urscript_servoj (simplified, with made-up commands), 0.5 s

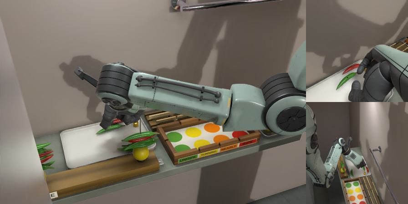R joints -25 15 85 -38 -95 122, 620 100 749, 40 7 -91, -4 -99 -10, 10, tips 22 36 128, 23 77 130, 8 52 90, -13 48 80. Torso joints 614. Camera 167 623 1296, 43 -70 -57, -85 -53 1
servoj([-0.4434, 0.2551, 1.4795, -0.6643, -1.6639, 2.1221])
rq_move(233)
set_thumb([0.022, 0.036, 0.128])
set_index([0.023, 0.077, 0.130])
set_middle([0.008, 0.052, 0.090])
set_ring([-0.013, 0.048, 0.080])
set_torso([0.614])

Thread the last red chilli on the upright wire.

servoj([-0.4339, 0.3084, 1.3559, -0.6705, -1.6513, 2.2396])
set_thumb([0.022, 0.037, 0.128])
set_middle([0.008, 0.053, 0.090])
